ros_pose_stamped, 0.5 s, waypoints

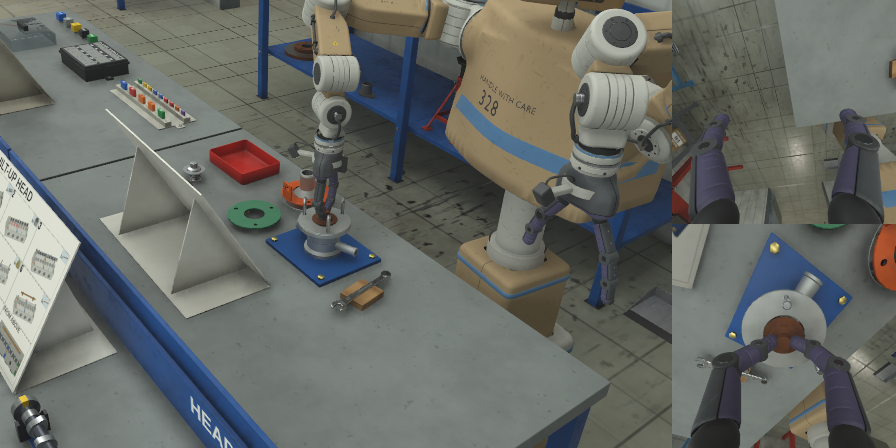R 373 -210 110, 0 0 -100, -78 -62 0, 12, tips 0 -15 145, 0 14 146. L 372 428 382, 0 0 -100, 0 -100 0, 126, tips 0 75 146, 0 -74 147. Base. Camera 1099 991 961, -45 -72 -53, -86 50 6
right_pose: {position: {x: 0.3731, y: -0.2104, z: 0.1102}, orientation: {x: 0.900, y: -0.435, z: -0.001, w: 0.002}}
right_gripper: {position: 0.0119}
right_thumb: {thumb_x: 0.0000, thumb_y: -0.0147, thumb_z: 0.1455}
right_index: {index_x: 0.0000, index_y: 0.0138, index_z: 0.1461}
left_pose: {position: {x: 0.3721, y: 0.4277, z: 0.3817}, orientation: {x: 1.000, y: 0.000, z: -0.001, w: 0.000}}
left_gripper: {position: 0.1261}
left_thumb: {thumb_x: 0.0000, thumb_y: 0.0745, thumb_z: 0.1460}
left_index: {index_x: 0.0000, index_y: -0.0741, index_z: 0.1465}
base: {forward: 0.0000, left: 0.0000, turn_left: 0.000}

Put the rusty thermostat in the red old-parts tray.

right_pose: {position: {x: 0.3734, y: -0.2366, z: 0.1836}, orientation: {x: 0.900, y: -0.435, z: -0.001, w: 0.002}}
right_gripper: {position: 0.0000}
right_thumb: {thumb_x: 0.0000, thumb_y: -0.0009, thumb_z: 0.1394}
right_index: {index_x: 0.0000, index_y: -0.0071, index_z: 0.1365}
left_pose: {position: {x: 0.3717, y: 0.4283, z: 0.3817}, orientation: {x: 1.000, y: 0.000, z: -0.001, w: 0.000}}
base: {forward: -0.0001, left: 0.0001, turn_left: 0.000}
